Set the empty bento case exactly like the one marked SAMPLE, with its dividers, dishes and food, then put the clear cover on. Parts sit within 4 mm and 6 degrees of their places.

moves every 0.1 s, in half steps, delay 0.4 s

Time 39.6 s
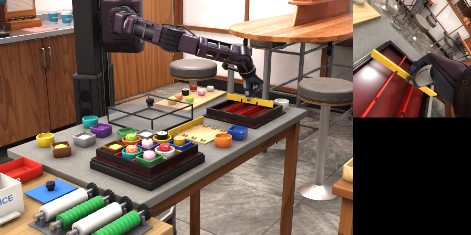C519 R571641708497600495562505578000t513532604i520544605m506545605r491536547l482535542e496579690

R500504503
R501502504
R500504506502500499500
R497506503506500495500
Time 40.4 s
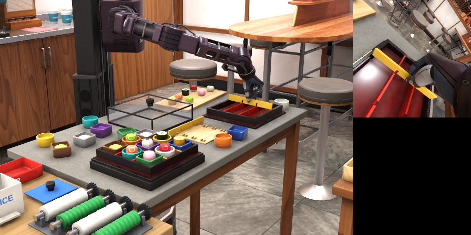C519 R571642709497600495567505574000t513532604i520544605m505544605r491536547l482535542e496578690

hold
hold
R497500500
hold
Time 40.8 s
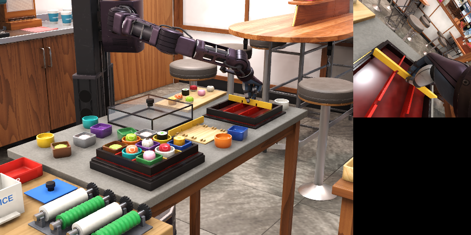C519 R571642709500600499567501574000t513532604i520544605m505544605r491536547l482535542e493580688

hold
R498494501
R498488501
R498486501
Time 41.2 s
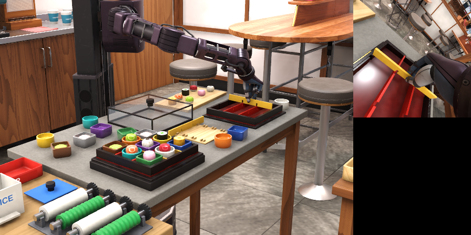C519 R571642709499600498567502574000t513532604i520544605m505544605r491536547l482535542e495579689

hold
hold
Rt502517493m500493496
hold
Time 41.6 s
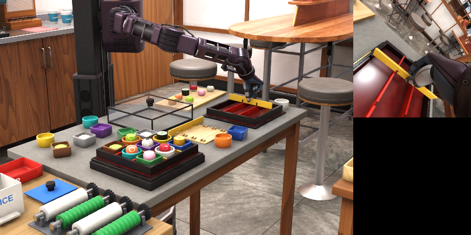C519 R571641709499600498567502574000t513532604i520544605m505544605r491536547l482535542e494579688

hold
hold
hold
R497498503
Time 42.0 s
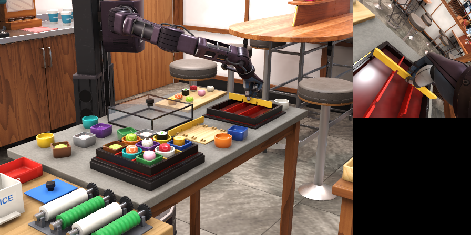C519 R571641709499600498567502574000t513532604i520544605m505544605r491536547l482535542e494579688

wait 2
R498498501
hold
R498500501498498501500
R496502501497492503500
R496506501495488504500
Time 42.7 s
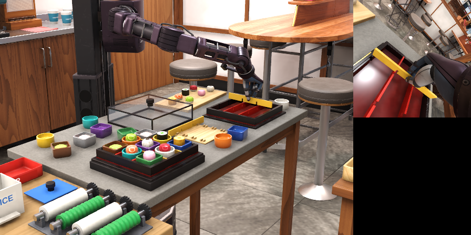C519 R571641709499600498567502574000t513532604i520544605m505544605r491536547l482535542e494578688

R496506501
R498506504
R498504504
R501504504
R501502504502500499500
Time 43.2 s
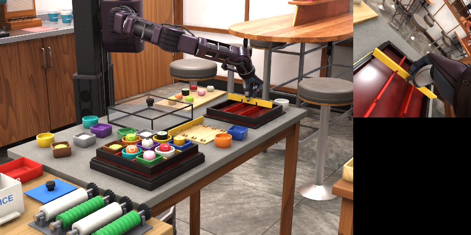C519 R571641708498600496564504577000t513532604i520544605m505544605r491536547l482535542e495579689

R500504503505500496500
R496506498512500490500
R493508495514500488500
R495510497509500492500t501517493
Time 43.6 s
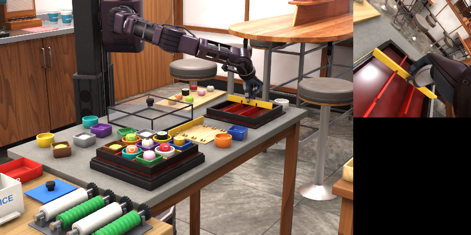C519 R571642709498600496563505578000t513532604i520544605m505544605r491536547l482535542e496580690

R497508500
R497510503
R497510503
R498510501
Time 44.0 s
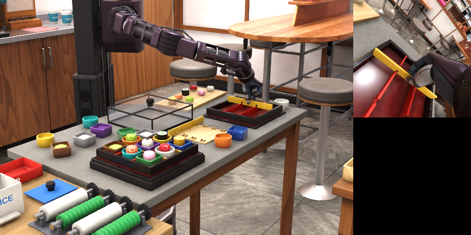C519 R571644708503600502563497578000t513532604i520544605m505544605r491536547l482535542e493583688

R498510501
R498510501
R498508501
hold
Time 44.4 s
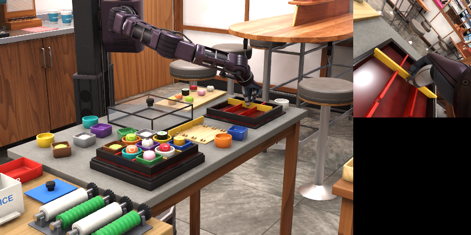C519 R571646708504600504563495578000t513532604i520544605m505545605r491536547l482535542e493584688

hold
Rt501514494i498493497m499494496
Rt500506498i499497499m500497499
Rt500499500i500501500m500501500
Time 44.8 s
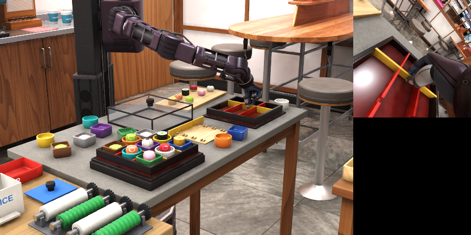C519 R571648708504600504563495578000t513532604i520544605m505545605r491536547l482535542e493586689

Rt500497500i500503500m500503500
Rt500495500i500504500m500504500
Rt500493500i500508500m500508500r500499503l500499503
Rt500496500m500506500l500499502
Rr500498505l501498505
Rr500500503l500500503
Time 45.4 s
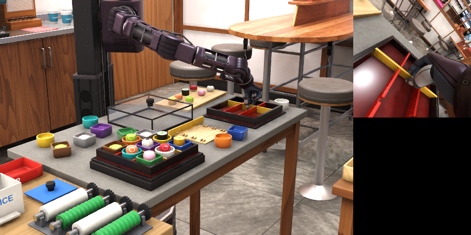C519 R571648708504600504563495578005t513530604i520547605m505547605r491536547l482535542e494586689

R498490501r500500503l500500503
R498482501
R498470501497500503500r500500502
R498460501494500505500l500500501e503468495
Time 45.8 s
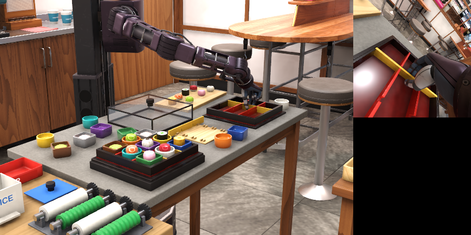C519 R571648708504600504563495578016t513525604i520554605m505554605r492534551l482533546e493586689

R498462504494500505500e505466496
R498470504495500504500r500499501
R500484503497500503500
R498492501
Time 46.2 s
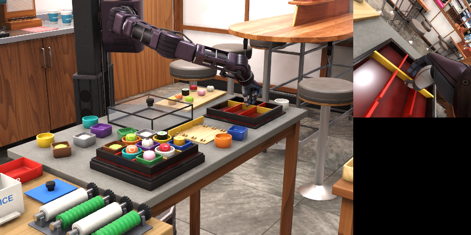C519 R571645708503600503563496578017t513525604i520554605m505554605r492535554l482534548e493584689

hold
Rl501499501
hold
R500496503
